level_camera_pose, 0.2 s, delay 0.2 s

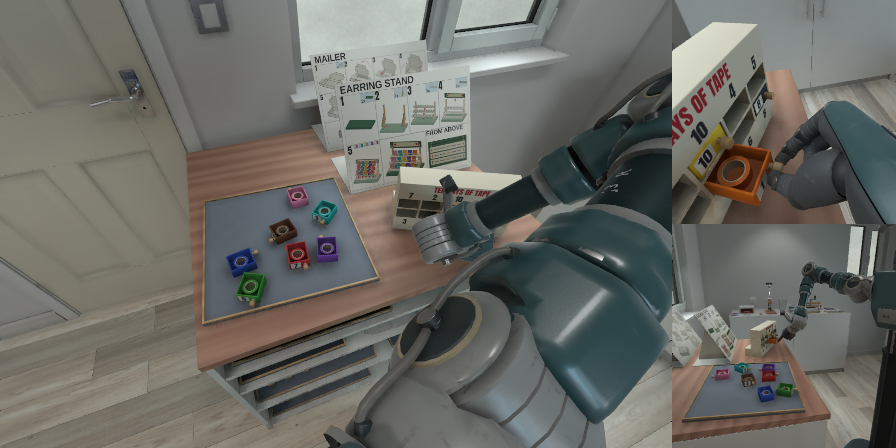R 292 533 444, 8 77 64, 99 0 -12, 0, tips 16 38 124, 16 59 125, 6 45 63, -10 42 56, -22 42 51. Base. Head -50 48. Camera 1421, 0 74 67, 100 0 0
R573633361508577564599500488000t500500500i500500500m500500500r500500500l500500500 B500500500 E500500

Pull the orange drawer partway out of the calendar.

R573633360508577564599500488003t500497500i500503500m500499500l501499500
